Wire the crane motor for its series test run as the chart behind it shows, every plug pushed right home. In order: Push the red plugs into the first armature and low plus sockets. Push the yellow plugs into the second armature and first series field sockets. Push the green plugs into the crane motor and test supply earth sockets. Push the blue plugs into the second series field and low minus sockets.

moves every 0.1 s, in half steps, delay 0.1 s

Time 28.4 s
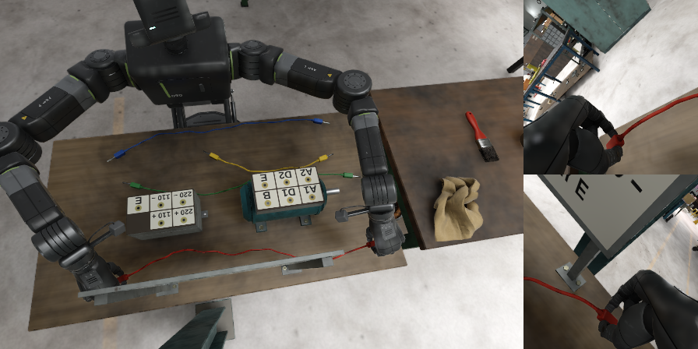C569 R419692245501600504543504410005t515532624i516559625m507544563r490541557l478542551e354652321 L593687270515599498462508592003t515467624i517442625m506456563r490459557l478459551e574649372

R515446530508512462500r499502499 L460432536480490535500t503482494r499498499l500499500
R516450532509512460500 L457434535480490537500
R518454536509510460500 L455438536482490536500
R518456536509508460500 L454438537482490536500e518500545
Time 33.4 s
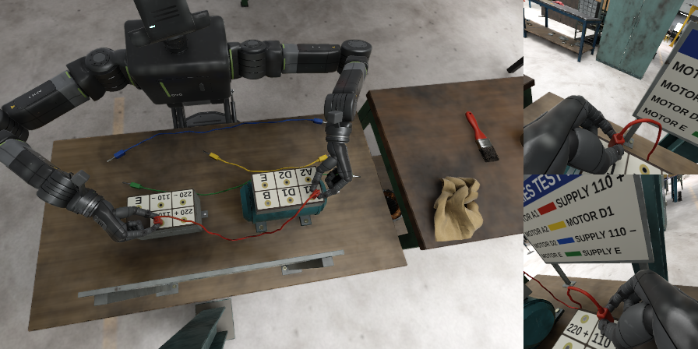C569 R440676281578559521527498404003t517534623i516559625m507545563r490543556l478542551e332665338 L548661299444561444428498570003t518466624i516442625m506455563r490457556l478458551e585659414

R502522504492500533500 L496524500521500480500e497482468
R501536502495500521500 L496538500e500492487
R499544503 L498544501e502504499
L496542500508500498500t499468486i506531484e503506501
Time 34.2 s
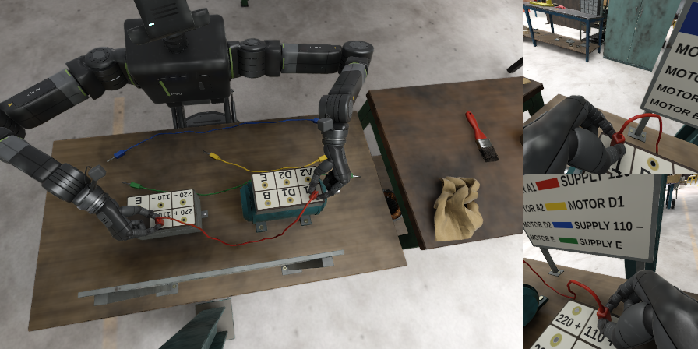C569 R440680281568572516527496404003t518534623i518559625m507545563r490543556l478542551e334660336 L548664300452572450428500569003t520466624i517442625m506455563r490457556l478458551e585657409

hold
L497522499
hold
R502520499 L497520499
R502508499 L497508499
R500494500 L496494497
R500492500 L497492499
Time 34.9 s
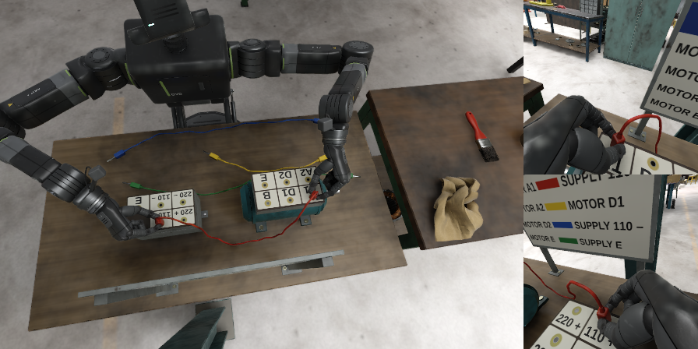C569 R440680281567572517527497404003t518534623i517558625m507545563r490543556l478542551e334660336 L548664300452572450428500569003t520467624i517442625m506455563r490457556l478458551e585657409

L496492500
L496494502t502467484
Rt503530486
R499496503
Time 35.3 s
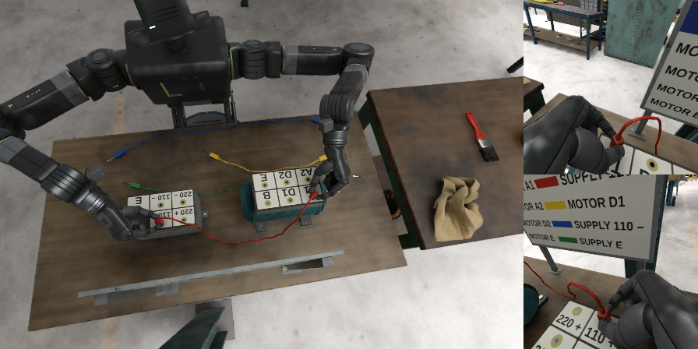C569 R440679281566573518527498404003t517534624i517558625m507545563r490543556l478542551e334659336 L548664299452573452428498569003t518467624i516443625m506455563r490457556l478458551e585656408

Rt501518494i502482493 Lt501481493i503518493
R499498503t500502500i500498500 L497498504t500498500i500502500
R498502501t500499500i500501500 L497500504t500501500i500499500
R498504501t501499500i501501500 L498504501t500502500
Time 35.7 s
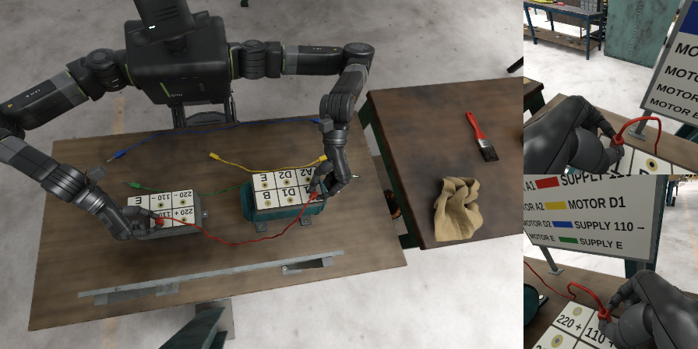C569 R440679281566573517527498404004t516533624i516559625m507545562r490543556l478542551e334659336 L548663299452573452428498569004t518468624i516442625m506455563r490457556l478458551e585656408

Rt501498499i501501499 L498504501t500502499i500499499
R498502501t500498500i500502500 L501502502t500503500i500499500
R489490501t499492500i499508500m500499504r500499502l500499501 L504492509t499507500i499492500m500500502r500501502l500501501
R475468499t499490500i499511500m500498507r500500504l501498505 L514476520t498509500i499486500m500501507r500502506l501502505
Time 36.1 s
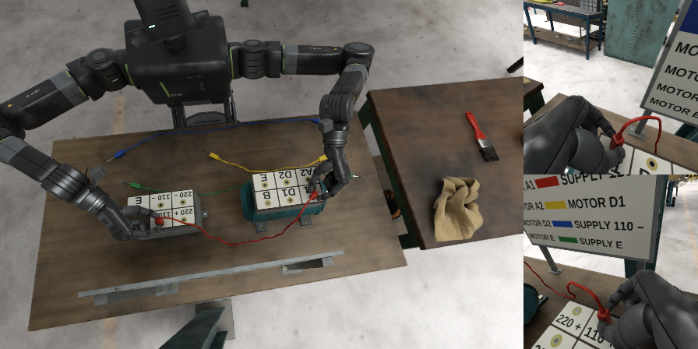C569 R440679281566573517527498404008t517530624i517561625m507545562r490543556l478542551e334659336 L548664300451573452428498570008t518470624i516439625m506455563r490457556l478458551e585656408

R462444510501504506500t499492500i499509500m500499509r500499504l500498503 L524462535503502496500i499489500m500500506r500501504l500501503
R461430533504512516500t499496500i499505500r501497504l501498506 L536462554508506489500i500494500m500502506r500503504l501502505
R480440564505518527500m500500505r500497504 L540470567512508480500t499501500m500500506r500502504l500500503
R510466587505522531500r500498504l501499504 L543488577516510474500m500500502
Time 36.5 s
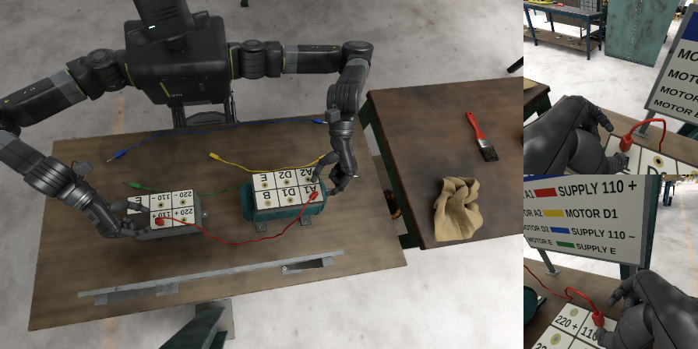C569 R435671282564575516525500403021t516522624i516572625m507543571r490542560l478540555e332656338 L552659305453575454429498571022t516479624i515427625m506456569r490459561l478460555e585657411

R540498601504524534500r500500502 L538504579517512471500m500500502l500500502
R556520602505524536500r500500502l500500502e559434457 L535522579520512472500m500500502r500500502
R561530599505526536500r500500502l500500501e581426448 L531534579521512471500
R564536596505524536500e608418443 L526546574520514470500r500499501l501500501
